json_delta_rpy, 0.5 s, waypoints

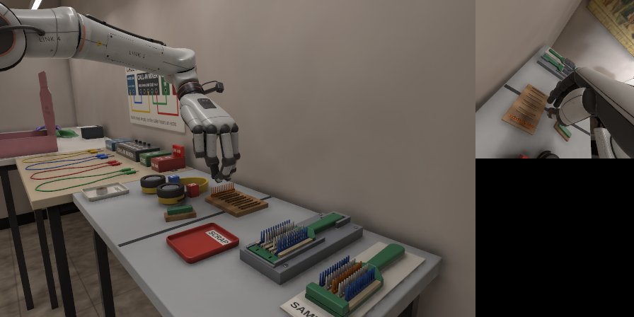R 686 -78 93, 0 0 -100, -26 -97 0, 9, tips 21 52 176, 34 81 178, 9 82 178, -14 57 94, -31 55 85. Camera 157 -544 285, 77 60 -22, 61 -79 -2

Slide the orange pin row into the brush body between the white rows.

{"arm": {"position": {"x": 39.4, "y": 43.5, "z": -25.1}, "rotation": {"roll": 0.2, "pitch": -0.3, "yaw": 0.0}, "thumb": {"thumb_x": 0.1, "thumb_y": -0.1, "thumb_z": 0.0}, "index": {"index_x": -0.6, "index_y": 0.5, "index_z": 0.2}, "ring": {"ring_x": 0.0, "ring_y": 0.0, "ring_z": 0.1}, "little": {"little_x": 0.4, "little_y": -0.4, "little_z": -0.6}}}
